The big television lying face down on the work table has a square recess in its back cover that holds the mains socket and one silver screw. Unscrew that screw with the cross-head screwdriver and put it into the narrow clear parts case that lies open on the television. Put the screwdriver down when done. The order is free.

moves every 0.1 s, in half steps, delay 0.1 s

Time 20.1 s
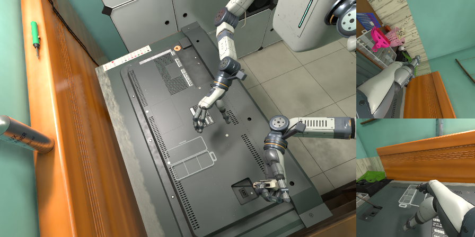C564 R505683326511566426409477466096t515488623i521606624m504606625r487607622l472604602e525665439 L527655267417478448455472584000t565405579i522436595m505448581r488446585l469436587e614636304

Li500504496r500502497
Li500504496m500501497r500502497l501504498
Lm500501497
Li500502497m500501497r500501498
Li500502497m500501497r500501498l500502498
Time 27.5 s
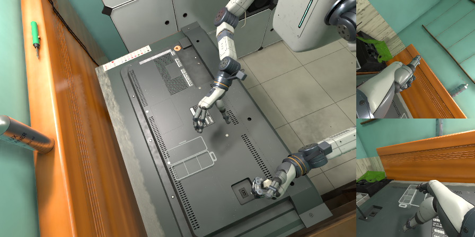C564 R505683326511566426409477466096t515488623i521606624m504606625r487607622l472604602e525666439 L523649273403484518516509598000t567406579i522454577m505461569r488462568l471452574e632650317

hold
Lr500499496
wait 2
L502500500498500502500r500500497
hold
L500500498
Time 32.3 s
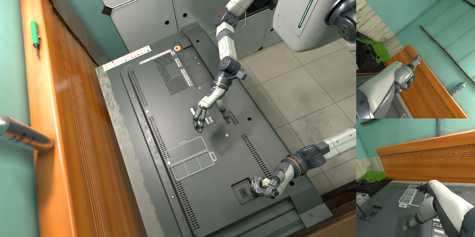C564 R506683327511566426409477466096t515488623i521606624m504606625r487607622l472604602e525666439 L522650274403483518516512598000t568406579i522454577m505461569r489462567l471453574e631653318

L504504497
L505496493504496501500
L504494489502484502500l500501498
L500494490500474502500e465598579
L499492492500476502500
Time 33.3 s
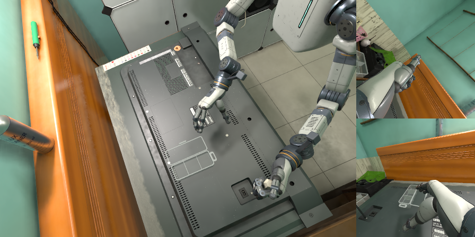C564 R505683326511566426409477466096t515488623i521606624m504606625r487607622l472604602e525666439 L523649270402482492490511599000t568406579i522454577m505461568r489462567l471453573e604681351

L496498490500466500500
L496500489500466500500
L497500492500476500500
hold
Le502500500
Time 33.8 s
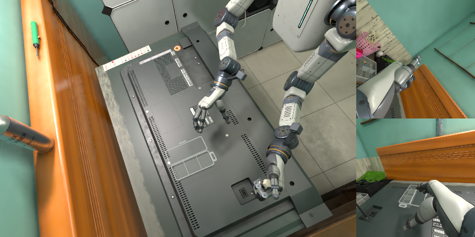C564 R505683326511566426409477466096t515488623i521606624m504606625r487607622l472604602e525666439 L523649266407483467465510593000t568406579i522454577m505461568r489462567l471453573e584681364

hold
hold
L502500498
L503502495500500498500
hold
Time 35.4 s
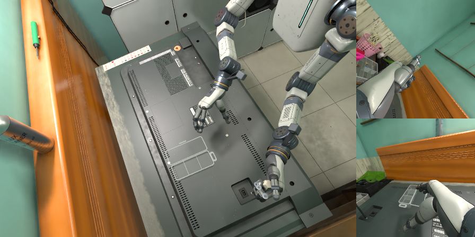C564 R506683327511566426409477466096t515488623i521606624m504606625r487607622l472604602e525666439 L523651266407483467465511593000t568406579i522454577m505461568r489462567l471453573e588681362

L496514503e510502498
L496516501e508502499
Lm500499496e508502499
hold
hold
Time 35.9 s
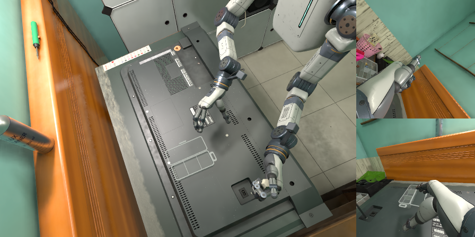C564 R506683327511566426409477466096t515488623i521606624m504606625r487607622l472604602e525666439 L522651266407484467465512593000t568406579i522454577m505461568r489462567l471453573e588681362

hold
hold
Le519504493
hold
Le519504493
Le519502493
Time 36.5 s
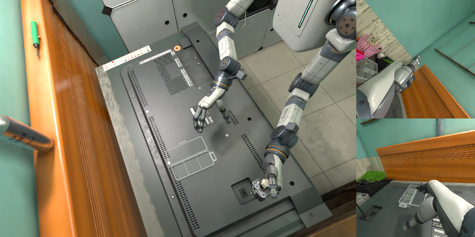C564 R506683327511566426409477466096t515488623i521606624m504606625r487607622l472604602e525666439 L522651267407484467465512593000t568406579i522454577m505461568r489462567l471453573e591682360

hold
Le511502496
L502516498e513502496
Le513500496
L500516498503498504500e512500498
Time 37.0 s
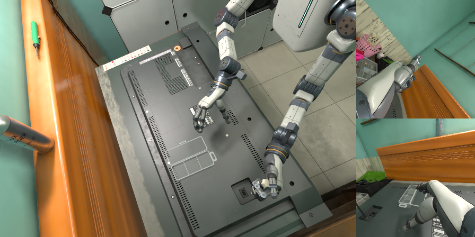C564 R506683327511566426409477466096t515488623i521606624m504606625r487607622l472604602e525666439 L522651267407484468465512593000t568406579i522454577m505461568r489462567l471453573e594682358

L500516498e510502496
Le510502498
Le508500499
Le510500498
L504514497e511500496
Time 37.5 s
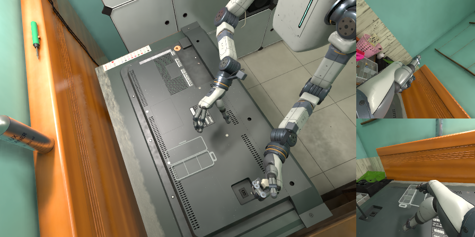C564 R506683327511566426409477466096t515488623i521606624m504606625r487607622l472604602e525666439 L522651267407484467465512593000t568406579i522454577m505461568r489462567l471453573e600682353

Le515500493
L503514495501498504500e518498489
L505514493501488504500e488502510
L506514489501474504500e447508544
L506512487501466504500
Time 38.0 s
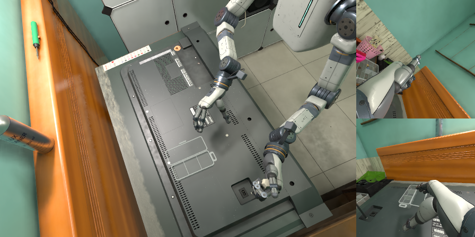C564 R506683327511566426409477466096t515488623i521606624m504606625r487607622l472604602e525666439 L522651266409484462460513591000t568406579i522454577m505461568r489462567l471454573e604681349

L506512487501466504500
L503512495503490504500
L501514504503520504500
L500514510503540504500
L498516514503550504500
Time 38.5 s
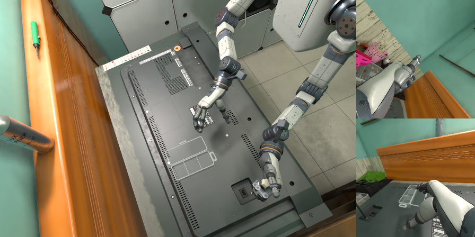C564 R506683327511566426409477466096t515488623i521606624m504606625r487607622l472604602e525666439 L522651266409485461459512591000t568406579i522454577m505461568r489462567l471453573e601681352

L500516514503552504500
L502516512505544503500
L505516503503518506500e502504510
L503514491501486506500e447530556
L502514487501468504500
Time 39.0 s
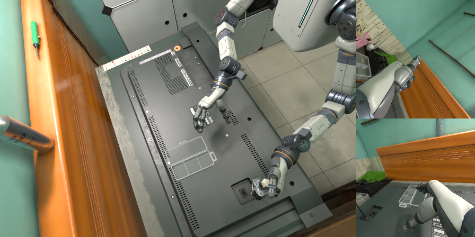C564 R506683327511566426409477466096t515488623i521606624m504606625r487607622l472604602e525666439 L521651269403484484482512598000t568406579i522454577m505461568r489462567l471454573e612678344

L502514486503466504500
L502514489503476504500
hold
hold
L505508493
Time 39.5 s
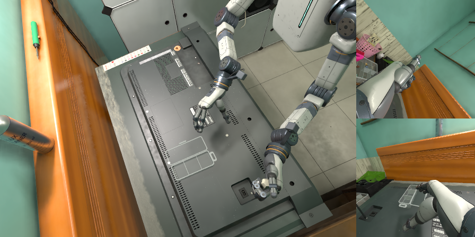C564 R506683327511566426409477466096t515488623i521606624m504606625r487607622l472604602e525666439 L522651267407485468466513593000t568406579i522454577m505461568r489462567l471454573e602681352

L509502492
L507498495
L504496497501498504500
L502496500
hold
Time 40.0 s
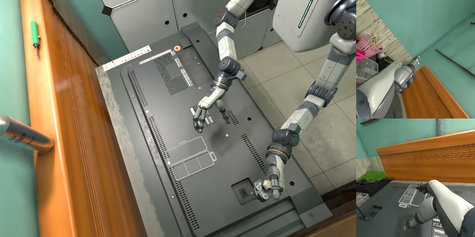C564 R505683326511566426409477466096t515488623i521606624m504606625r487607622l472604602e525666439 L523650266407483467465511593000t568406579i522454577m505461568r489462567l471454573e602681352

hold
L500498500
hold
hold
L498498498
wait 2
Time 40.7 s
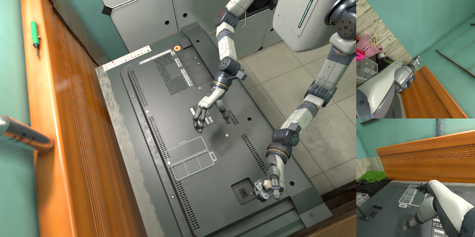C564 R505683326511566426409477466096t515488623i521606624m504606625r487607622l472604602e525666439 L523650266407483467465511593000t568406579i522454577m505461568r489462567l471454573e602681351

L500504500
L500506500
L500508500
L500506500
L500506500
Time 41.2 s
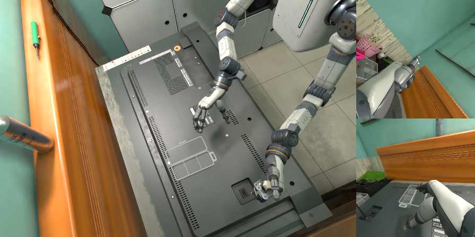C564 R505683326511566426409477466096t515488623i521606624m504606625r487607622l472604602e525666439 L523650266407483467465511593000t568406579i522454577m505461568r489462567l471454573e601681352

hold
hold
L502506498500490502500
L503506493500480502500
L501506496500478500500
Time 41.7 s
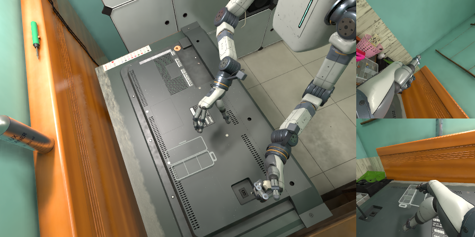C564 R506683326511566426409477466096t515488623i521606624m504606625r487607622l472604602e525666439 L523650265409482462460511591000t568406579i522454577m505461568r489462567l471454573e595682357

L500506498500486500500e448496537
L498508502500506502500e521502490
L499508508502528502500i500500496e584502445
L500510512502540502500e604492431
L498510513502538502500e583484441
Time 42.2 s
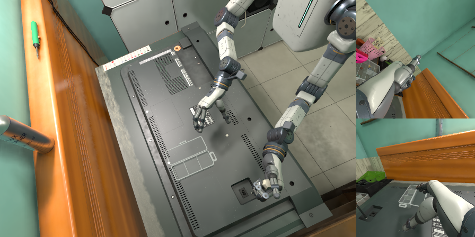C564 R506683327511566426409477466096t515488623i521606624m504606625r487607622l472604602e525666439 L523650266407483467465511593000t568406579i522454576m505461568r489462567l471454573e604681350

L499510506504518499500e536492475
L502510498502496502500e485506517
L501510494500482502500i500501496e456514540
L501510492502478502500e445514546
L501508494502484502500
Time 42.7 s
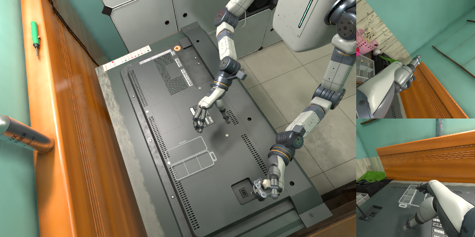C564 R506683327511566426409477466096t515488623i521606624m504606625r487607622l472604602e525666439 L522650267406483471469512594000t568406579i522455576m505461568r489462567l471454573e603681351

hold
hold
hold
Le500500502
Le509498494
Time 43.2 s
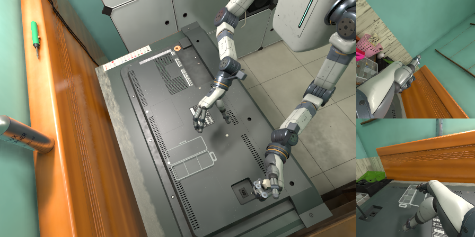C564 R506683327511566426409477466096t515488623i521606624m504606625r487607622l472604602e525666439 L523650266407483467465511593000t568406579i522455576m505461568r489462567l471454573e602681352

Le516498489
Le520496484
L500510502502510502500e534490476
L499510506502524502500e542488472
L500510510502530502500e540486475
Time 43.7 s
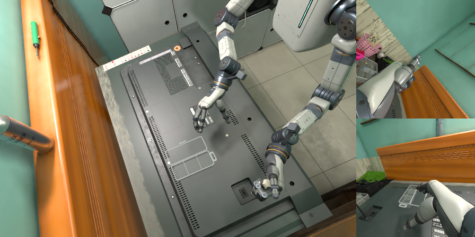C564 R506683327511566426409477466096t515488623i521606624m504606625r487607622l472604602e525666439 L522650267405483472470511595000t568406579i522455576m505461568r489462567l471454573e611679344

L500512510502528502500e531488482
L499512508502524502500
L501510504502516502500
L502510498502500502500
L501510492502482502500
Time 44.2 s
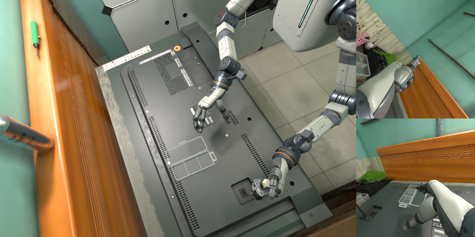C564 R506683327511566426409477466096t515488623i521606624m504606625r487607622l472604602e525666439 L522650270402484492490511599000t568406579i522455576m505461568r489462567l471454573e617675339

L500510490500472502500
L502510489500470502500
L502510489500468502500
L502508489500470502500e439520549
L504508489500470502500e439514545
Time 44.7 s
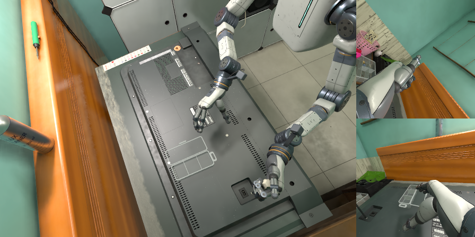C564 R506683327511566426409477466096t515488623i521606624m504606625r487607622l472604602e525666439 L522651267407483467465512593000t568406579i522455576m505461568r489463567l471454573e605680348

L504508487500468502500e437510545
L504508489500468502500e440506539
L507506491500472502500e457500524
L505506493500480502500e477498510
hold
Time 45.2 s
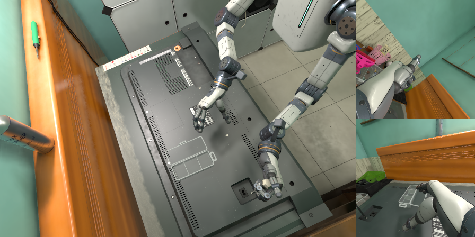C564 R506683327511566426409477466096t515488623i521606624m504606625r487607622l472604602e525665439 L524651263419483444442511581000t568406579i522455576m505461568r489463567l471454573e593681355

hold
L502506500500500502500
hold
L500508500
L498510500
L496510501
L496510501500502502500
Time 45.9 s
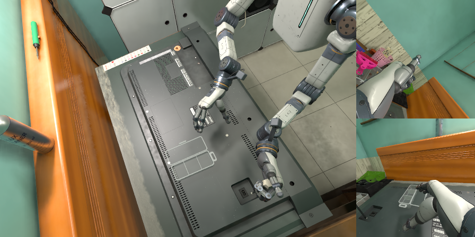C564 R506683327511566426409477466096t515488623i521606624m504606625r487607622l472604602e525665439 L524651263420483443441511580000t568406579i522455576m505461568r489463567l471454573e593681355

L496510503500508502500
L497510505501516504500
L499510504503518504500
L498510502503514504500
L502510498501496504500
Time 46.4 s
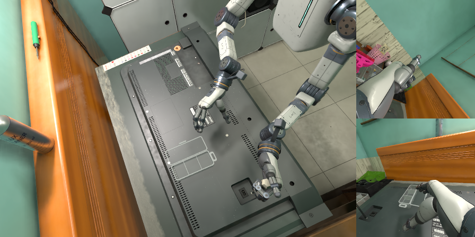C564 R506683327511566426409477466096t515488623i521606624m504606625r487607622l472604602e525666439 L523651264414484451449511585000t568406579i522455576m505461568r489463567l471454573e597681353

L505510491501476504500e470500513
L506508489501466504500e466498504
L508508490499466504500e472496493
L505508495e494496489
L500508500500500502500e516498485
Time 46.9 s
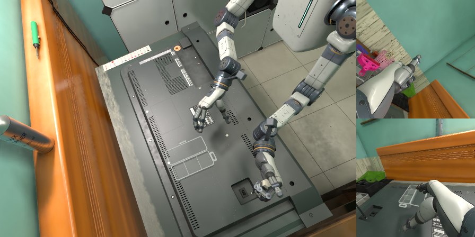C564 R506683327511566426409477466096t515488623i521606624m504606625r487607622l472604602e525666439 L524651262427483434432511573000t568406579i522455576m505461568r489463566l471454573e591681353

L498508502500506502500
L500508502
hold
hold
L498508502500510502500e522500488
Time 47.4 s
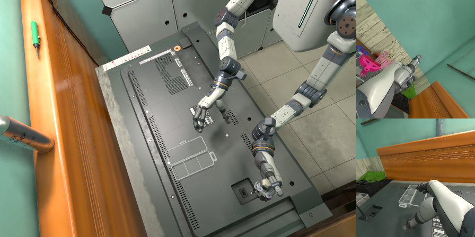C564 R506683327511566426409477466096t515488623i521606624m504606625r487607622l472604602e525666439 L524651262425483436434511574000t568406579i522455576m505461568r489463567l471454573e593681352

L497508505500520502500e538500483
L497510507500524502500
L495510507502526502500e532500497
L495510507502528502500e527502501
L497510509500526502500
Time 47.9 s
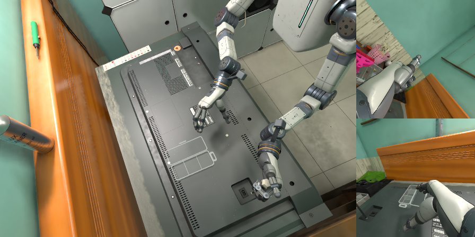C564 R506683327511566426409477466096t515488623i521606624m504606625r487607622l472604602e525666439 L523651264413484454452511587000t568406579i522455576m505461568r489463567l471454573e602680349

L500510502501506504500
L503510493501484504500
L503510491500478502500
L503508493501484504500
L502508498501496504500r499499496
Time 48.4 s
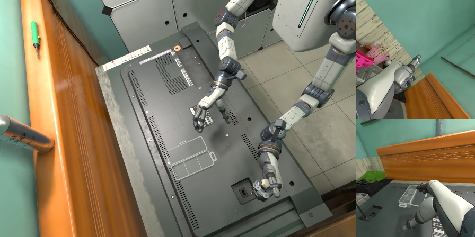C564 R506683327511566426409477466096t515488623i521606624m504606625r487607622l472604602e525666439 L523651264416484449447512584000t568406579i522455576m505461568r489463566l471454573e599681350

L500510502501508504500
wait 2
L500510500
hold
L502508500
L504500497
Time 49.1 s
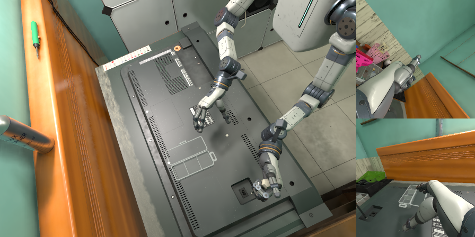C564 R506683327511566426409477466096t515488623i521606624m504606625r487607622l472604602e525666439 L523651264414483451449512585000t568406579i522455576m505461568r488463566l471454573e599681350

L507494495500504502500
L506492501500516502500e523498492
L504494510500528502500m500499496e535496490
L502498512500532502500e546492482
L502500512500534500500e550488473
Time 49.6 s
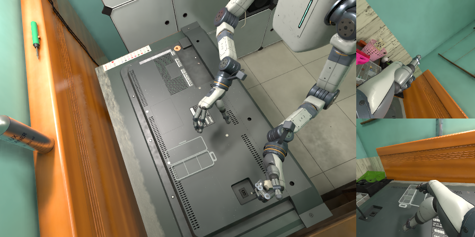C564 R505683326511566426409477466096t515488623i521606624m504606625r487607622l472604602e525666439 L523650265408483464462511592000t568406579i522455576m505462568r488463566l471454573e607680347

L500502512500536500500e551484469
L500500512502534500500e550478463
L500502512502534500500
L500502512500534500500
L500502510500534498500
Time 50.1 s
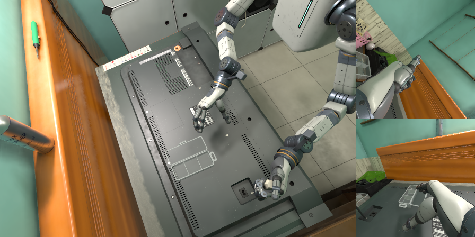C564 R505683326511566426409477466096t515488623i521606624m504606625r487607622l472604602e525666439 L523650270402482495493510599000t568406579i522455576m505462568r488463566l471454573e619674338

L500500510500534498500
L498500513502534500500e529460454
L498502511502532500500
L501500504500520498500
L500500502
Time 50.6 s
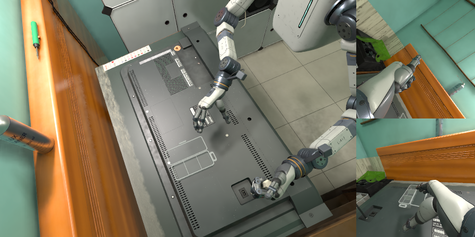C564 R505683326511566426409477466096t515488623i521606624m504606625r487607622l472604602e525666439 L523650274405482525523510597000t568406579i522455576m505462568r488463566l471454573e625665328

hold
hold
L502498502498500502500
L504496501
L502498502498500502500
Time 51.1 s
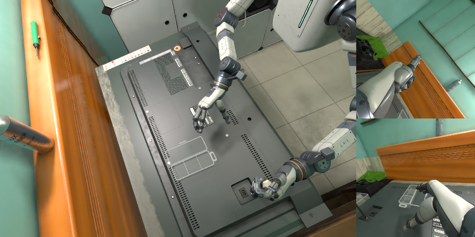C564 R505683326511566426409477466096t515488623i521606624m504606625r487607622l472604602e525666439 L523649275405482526525511596000t568406579i522455576m505462568r488463566l471454573e625666328

hold
L500502500
L500504500
L500506500
L500506500
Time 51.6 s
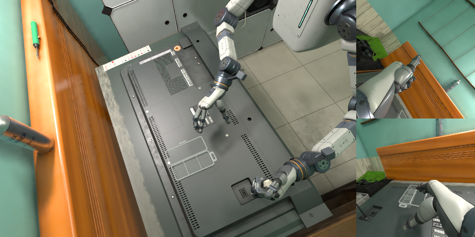C564 R505683326511566426409477466096t515488623i521606624m504606625r487607622l472604602e525666439 L523650275405481526525512596000t568406579i522455576m505462568r488463566l471454573e625666329

hold
hold
L499506496500492498500
L499508492500484500500
L501508492500482500500r500499496
L501508494500488500500
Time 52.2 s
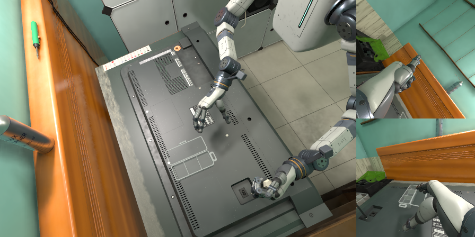C564 R506683327511566426409477466096t515488623i521606624m504606625r487607622l472604602e525666439 L523650274404481520518512598000t568406579i522455576m505462568r488463566l471454573e624669331

L502508500500504500500
L503508506502522500500
L505508507502532500500
L507508507502530500500
L505508503500512500500
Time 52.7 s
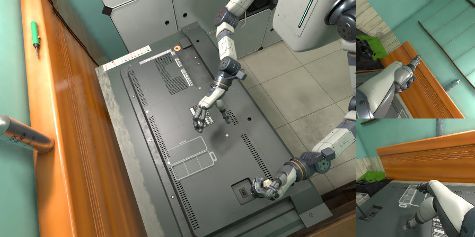C564 R506683327511566426409477466096t515488623i521606624m504606625r487607622l472604602e525666439 L524650275407482533531512594000t568406579i522455576m505462568r488463566l471454573e626663326

L502508498500496500500e502502502
L499508494500486500500
L497508492502482500500
hold
L500504498500496500500
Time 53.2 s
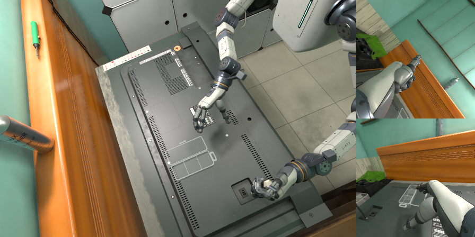C564 R506683326511566426409477466096t515488623i521606624m504606625r487607622l472604602e525666439 L524650275406482527525512596000t568406579i522455576m505462568r488463566l471454573e626665328

Lm500499496
hold
hold
Le503494495
Le508486490
R500500500 Le510482486
